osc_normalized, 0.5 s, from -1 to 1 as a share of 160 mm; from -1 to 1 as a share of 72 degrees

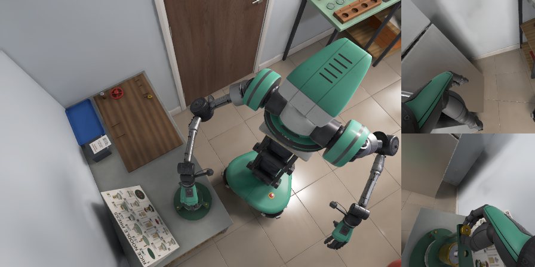R 546 -167 278, 0 -1 -100, 72 69 -1, 20, tips 15 30 124, 24 64 125, 6 65 125, -10 40 61, -21 40 56. L 226 441 121, -1 -1 -100, -98 -18 2, 96, tips 15 12 123, 21 -101 126, 4 -106 126, -13 -107 122, -28 -104 102. Base. Camera 646 48 1609, -27 -29 -92, -64 77 -5

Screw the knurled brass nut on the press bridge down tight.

[-0.003, 0.005, 0.000, -0.003, -0.004, -0.737, 0.90, 0.000, 0.000, 0.000, 0.000, 0.000, 0.000, 0.000, 0.000, 0.000, 0.001, 0.006, -0.019, -0.002, 0.007, -0.014, 0.000, 0.000, 0.000, 0.000, 0.000, 0.000, -1.00, 0.000, 0.000, 0.000, 0.000, 0.000, 0.000, 0.000, 0.000, 0.000, 0.000, 0.000, 0.000, 0.000, 0.000, 0.000, 0.000, 0.000, 0.000]
